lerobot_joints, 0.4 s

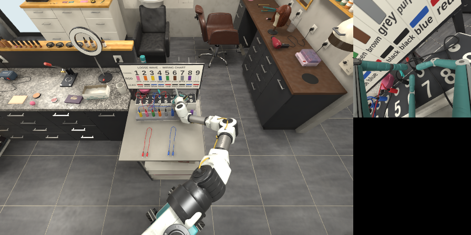R joints 35 66 -67 81 -12 -46 -86, 685 -654 1031, 73 -54 -41, -47 3 -88, 24, tips 0 -19 167, 16 9 168, -16 9 167. Torso joints 532. Base. Head -42 57. Camera 26 -59 2043, 40 -35 -85, -66 -75 0
{"j1.pos": 35.5, "j2.pos": 66.3, "j3.pos": -66.6, "j4.pos": 81.3, "j5.pos": -11.8, "j6.pos": -46.3, "j7.pos": -85.5, "grip.pos": 14, "thumb_x.pos": 0.0, "thumb_y.pos": -18.9, "thumb_z.pos": 167.4, "index_x.pos": 15.7, "index_y.pos": 9.3, "index_z.pos": 167.7, "middle_x.pos": -15.8, "middle_y.pos": 9.0, "middle_z.pos": 167.3, "t1.pos": 532.2, "forward.pos": 0.0, "left.pos": 0.0, "turn_left.pos": 0.0, "pan.pos": -41.5, "tilt.pos": 57.5}

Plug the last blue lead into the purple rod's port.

{"j1.pos": 34.3, "j2.pos": 71.2, "j3.pos": -66.5, "j4.pos": 91.9, "j5.pos": -9.3, "j6.pos": -52.2, "j7.pos": -86.6, "grip.pos": 14, "thumb_x.pos": 0.0, "thumb_y.pos": -18.8, "thumb_z.pos": 167.3, "index_x.pos": 15.2, "index_y.pos": 9.2, "index_z.pos": 167.3, "middle_x.pos": -15.9, "middle_y.pos": 9.1, "middle_z.pos": 167.3, "t1.pos": 532.3, "forward.pos": 0.0, "left.pos": 0.0, "turn_left.pos": 0.0, "pan.pos": -41.4, "tilt.pos": 57.5}
